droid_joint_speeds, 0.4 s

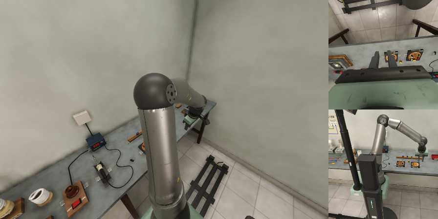R joints 15 19 -63 117 35 53 85, 234 -399 1007, 20 -6 -98, 5 100 -5, 23. Torso joints 495. Base. Camera -8 86 1523, 56 -59 -58, -73 -68 0

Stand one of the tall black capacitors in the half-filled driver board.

[0.64, 0.62, 0.84, -0.63, 0.52, 0.66, -0.99, 0.79, 0.000, 0.000, 0.000, 0.000]
